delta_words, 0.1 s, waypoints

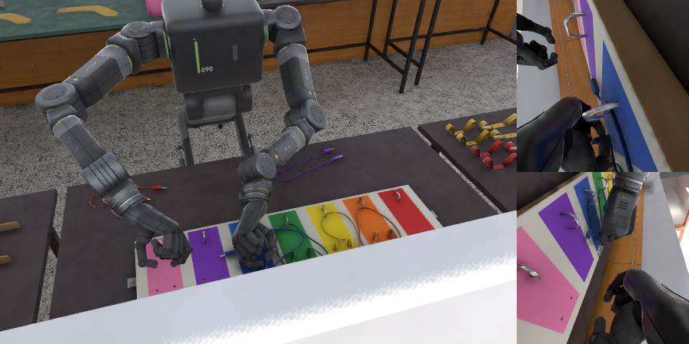R -198 663 480, 4 71 -71, 100 0 6, 13, tips 17 27 106, 17 67 107, 6 43 74, -10 41 66, -22 39 60. L 8 717 530, 54 50 -68, 77 3 64, 1, tips 17 -34 107, 18 -56 109, 6 -45 63, -10 -43 56, -22 -42 51. Base. Camera 748, -1 65 76, 100 1 0

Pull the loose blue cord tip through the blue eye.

R right 0 cw 1 close 1t500501500i500500500m500500500r500500500l500501500 L right 1 tipaway 0 open 4t500503500i500497500m500500500r500500500l500501500 B500500500
